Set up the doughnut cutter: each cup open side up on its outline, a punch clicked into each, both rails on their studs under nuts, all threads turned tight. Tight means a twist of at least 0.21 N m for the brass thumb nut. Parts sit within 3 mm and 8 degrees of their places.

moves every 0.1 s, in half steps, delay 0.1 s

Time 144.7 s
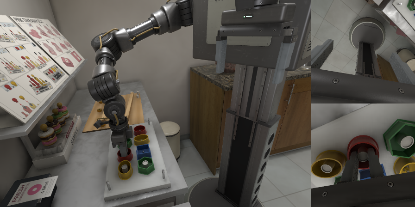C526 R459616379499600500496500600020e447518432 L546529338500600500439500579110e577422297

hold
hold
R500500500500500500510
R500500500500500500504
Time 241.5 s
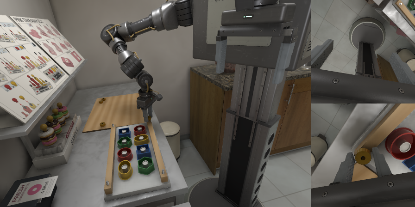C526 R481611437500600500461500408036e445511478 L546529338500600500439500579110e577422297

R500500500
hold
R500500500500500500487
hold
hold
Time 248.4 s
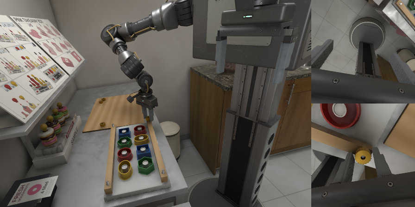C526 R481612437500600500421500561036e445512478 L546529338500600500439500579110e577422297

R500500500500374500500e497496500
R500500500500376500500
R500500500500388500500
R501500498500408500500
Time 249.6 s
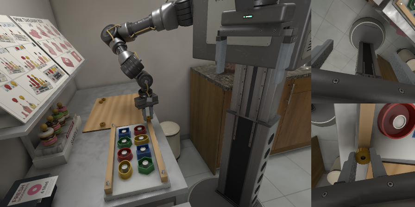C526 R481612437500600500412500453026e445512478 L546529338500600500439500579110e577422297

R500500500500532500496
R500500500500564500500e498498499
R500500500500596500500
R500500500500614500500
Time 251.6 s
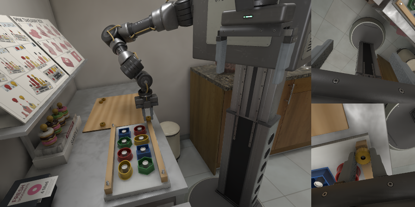C526 R481612437500600500600500507026e446512479 L546529338500600500439500579110e577422297

R500500500500626500500e501500498
R502500501500624500500
R502500501500612500500
R502500501500592500500
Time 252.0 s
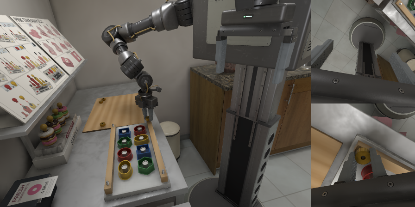C526 R481612437500600500573500432026e446513480 L546529338500600500439500579110e577422297

R502500501500558500500
hold
hold
hold
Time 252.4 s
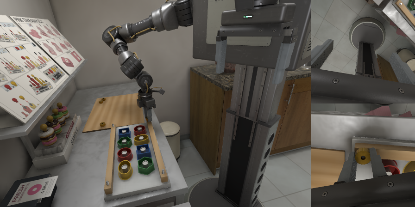C526 R481612437500600500546500411026e446513480 L546529338500600500439500579110e577422297

R500500500500500500510
hold
hold
hold
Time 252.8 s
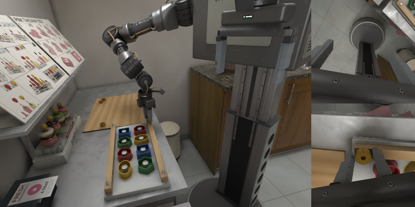C526 R481612438500600500546500411036e446513480 L546529338500600500439500579110e577422297

R501498498500494500500
R501498498500468500500e496494492
R500498500500436500500
R500500500502406501500
R500500500502388501500
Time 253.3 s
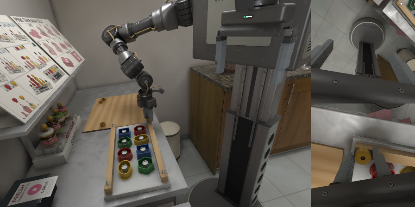C526 R481612437500600500562500422036e446512480 L546529338500600500439500579110e577422297

R500500500500376500500e500498497
R500500500500376500500
R500500500500374500500
R502500501500374500500
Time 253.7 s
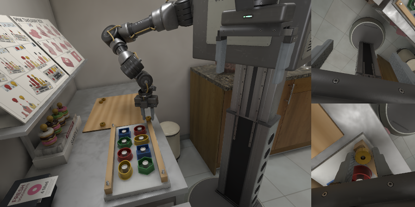C526 R481612437500600500599500488036e446512479 L546529338500600500439500579110e577422297

R500500500500374500500e498496499
R500500500500376500500
R500500500500374500500
R502500501500374500500
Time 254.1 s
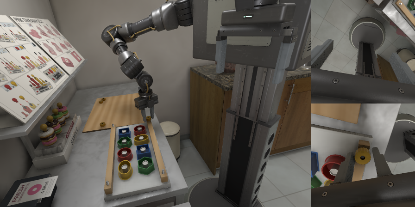C526 R481612437500600500576500565036e446512479 L546529338500600500439500579110e577422297

R500500500500376500500e497496497
R500500500500374500500
R500500500500372500500
R500500500500374500500
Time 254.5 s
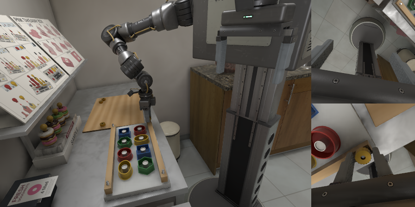C526 R481612437500600500504500600036e446512479 L546529338500600500439500579110e577422297

R500498500500374500500e497496500
R500500500500374500500
R500500500500374500500
R500500500499374502500e498496499
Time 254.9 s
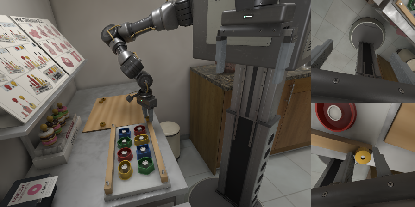C526 R481612438500600500428500570036e446512478 L546529338500600500439500579110e577422297

R500498500500374500500
R501498498500378500500
R501500498500390500500
R502500501500410500500
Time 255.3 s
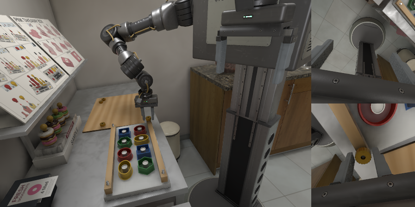C526 R481612437500600500400500494036e445511478 L546529338500600500439500579110e577422297

R500500500500444500500
R500500500500476500500
hold
R500500500500500500464
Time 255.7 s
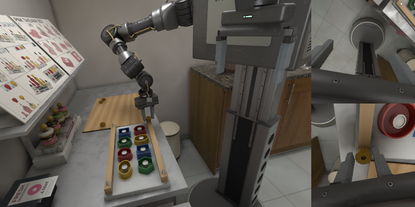C526 R481612437500600500411500454036e445512478 L546529338500600500439500579110e577422297

hold
hold
hold
R502500501500504500500
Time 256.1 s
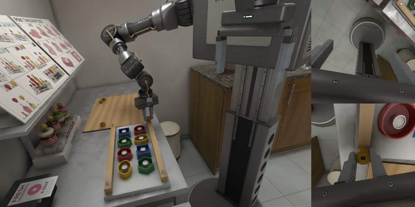C526 R481612437500600500412500453026e445512478 L546529338500600500439500579110e577422297

R502500501500530500500
R502500501500562500500e498498499
R502500501500592500500
R502500501500612500500
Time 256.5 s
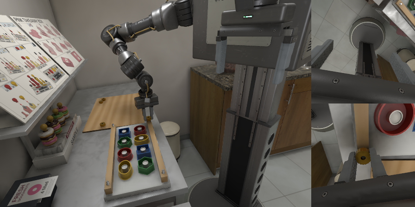C526 R481612437500600500404500471026e445512478 L546529338500600500439500579110e577422297

R502500501498622499500e502498504
R502500501498626499500
R502500501500626500500
R502500501500626500500
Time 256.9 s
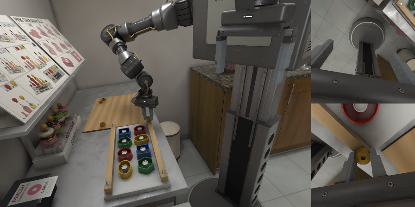C526 R481612437500600500411500545026e445512478 L546529338500600500439500579110e577422297

R502500501500624500500e500500500
R502500501500626500500
R502500501500626500500
R502500501500626500500
